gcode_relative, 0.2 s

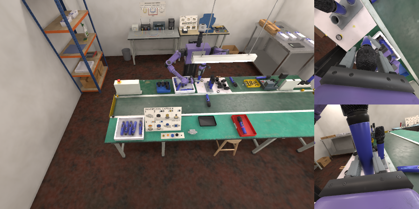R 460 -40 170, -4 100 -1, 100 4 0, 36. L 462 -39 288, -1 -1 -100, 58 -81 0, 61. Base. Camera 1939 -712 1481, -63 3 -77, 7 100 -2

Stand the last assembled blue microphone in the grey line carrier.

T1 G91 G1 X0.0 Y0.0 Z0.0 A0.0 B0.0 C0.0 S25.7
T2 G91 G1 X0.4 Y-0.1 Z0.2 A0.4 B0.1 C22.4 S61.1
